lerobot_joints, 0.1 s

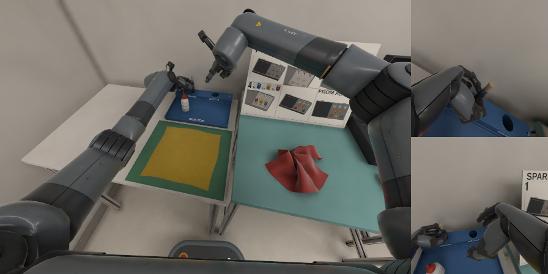R joints 88 44 -69 76 -124 67 -75, 722 -16 942, 33 43 -84, 79 -61 0, 66, tips 17 6 124, 27 88 125, 6 88 125, -13 41 67. L joints 58 18 -18 46 60 -42 53, 836 88 822, 19 -87 -45, -92 -32 23, 4, tips 18 -30 108, 25 -58 108, 6 -44 68, -13 -41 60. Torso joints 505. Base. Head 2 50. Camera 127 3 1255, 64 2 -77, 3 -100 0
{"right_j1.pos": 88.0, "right_j2.pos": 44.3, "right_j3.pos": -69.4, "right_j4.pos": 76.0, "right_j5.pos": -124.3, "right_j6.pos": 67.4, "right_j7.pos": -74.9, "right_grip.pos": 69, "right_thumb_x.pos": 17.1, "right_thumb_y.pos": 5.6, "right_thumb_z.pos": 123.8, "right_index_x.pos": 27.3, "right_index_y.pos": 88.1, "right_index_z.pos": 124.9, "right_middle_x.pos": 5.6, "right_middle_y.pos": 88.4, "right_middle_z.pos": 124.6, "right_ring_x.pos": -13.1, "right_ring_y.pos": 40.6, "right_ring_z.pos": 66.9, "left_j1.pos": 57.5, "left_j2.pos": 17.8, "left_j3.pos": -18.1, "left_j4.pos": 45.6, "left_j5.pos": 59.6, "left_j6.pos": -42.1, "left_j7.pos": 53.1, "left_grip.pos": 4, "left_thumb_x.pos": 17.5, "left_thumb_y.pos": -30.3, "left_thumb_z.pos": 107.6, "left_index_x.pos": 24.9, "left_index_y.pos": -57.7, "left_index_z.pos": 108.4, "left_middle_x.pos": 5.6, "left_middle_y.pos": -44.3, "left_middle_z.pos": 68.2, "left_ring_x.pos": -13.3, "left_ring_y.pos": -41.3, "left_ring_z.pos": 60.5, "t1.pos": 504.7, "forward.pos": 0.0, "left.pos": 0.0, "turn_left.pos": 0.0, "pan.pos": 1.9, "tilt.pos": 50.0}

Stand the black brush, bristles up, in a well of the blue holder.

{"right_j1.pos": 88.0, "right_j2.pos": 44.3, "right_j3.pos": -69.4, "right_j4.pos": 75.9, "right_j5.pos": -124.2, "right_j6.pos": 67.4, "right_j7.pos": -74.9, "right_grip.pos": 69, "right_thumb_x.pos": 17.1, "right_thumb_y.pos": 5.3, "right_thumb_z.pos": 123.8, "right_index_x.pos": 27.5, "right_index_y.pos": 87.5, "right_index_z.pos": 124.9, "right_middle_x.pos": 5.6, "right_middle_y.pos": 88.5, "right_middle_z.pos": 124.6, "right_ring_x.pos": -13.1, "right_ring_y.pos": 40.6, "right_ring_z.pos": 66.9, "left_j1.pos": 57.5, "left_j2.pos": 17.8, "left_j3.pos": -18.1, "left_j4.pos": 45.7, "left_j5.pos": 59.5, "left_j6.pos": -42.1, "left_j7.pos": 53.1, "left_grip.pos": 3, "left_thumb_x.pos": 17.5, "left_thumb_y.pos": -30.3, "left_thumb_z.pos": 107.6, "left_index_x.pos": 24.9, "left_index_y.pos": -57.8, "left_index_z.pos": 108.4, "left_middle_x.pos": 5.6, "left_middle_y.pos": -44.3, "left_middle_z.pos": 68.3, "left_ring_x.pos": -13.5, "left_ring_y.pos": -41.3, "left_ring_z.pos": 60.6, "t1.pos": 504.6, "forward.pos": 0.0, "left.pos": 0.0, "turn_left.pos": 0.0, "pan.pos": 1.9, "tilt.pos": 50.0}
